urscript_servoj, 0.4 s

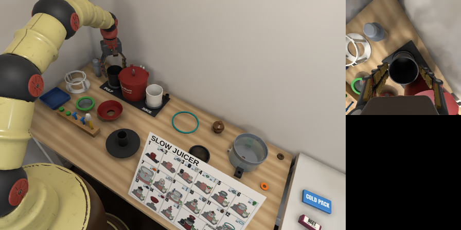R joints -15 54 19 50 0 56 -33, 781 204 100, -1 0 -100, 75 -66 -1, 91. Torso joints 252. Base. Camera 8 -369 904, 61 17 -78, 37 -92 9
servoj([-0.2647, 0.9430, 0.3373, 0.8812, -0.0002, 0.9836, -0.5840])
rq_move(80)
set_torso([0.252])
set_base([0.000, 0.000, 0.0000])

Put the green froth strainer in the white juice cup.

servoj([-0.2646, 0.9364, 0.3357, 0.8837, 0.0005, 0.9890, -0.5843])
rq_move(70)
set_base([0.000, 0.000, 0.0001])
